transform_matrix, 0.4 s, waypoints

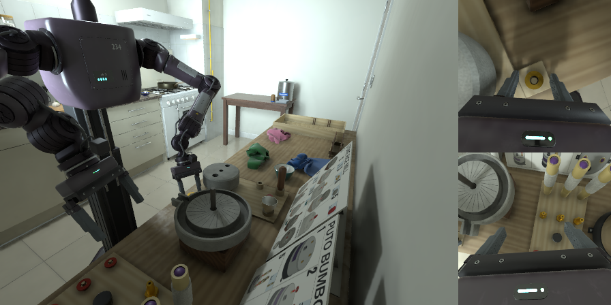R 503 -286 218, 48 13 -87, 25 -97 0, 110. L 412 55 32, 35 -17 -92, -46 -89 -1, 58. Base. Camera 887 -483 537, -45 79 -42, 87 49 1
right matrix: 0.839 0.255 0.481 0.503 0.220 -0.967 0.129 -0.286 0.498 -0.002 -0.867 0.218; gripper: 0.110
left matrix: 0.817 -0.458 0.351 0.412 -0.424 -0.889 -0.175 0.055 0.392 -0.006 -0.920 0.032; gripper: 0.058
base: 0.000 0.000 0.000

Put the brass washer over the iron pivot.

right matrix: 0.833 0.259 0.490 0.503 0.226 -0.966 0.127 -0.286 0.506 0.005 -0.863 0.218
left matrix: 0.822 -0.450 0.348 0.412 -0.413 -0.893 -0.179 0.055 0.391 0.003 -0.920 0.032; gripper: 0.021
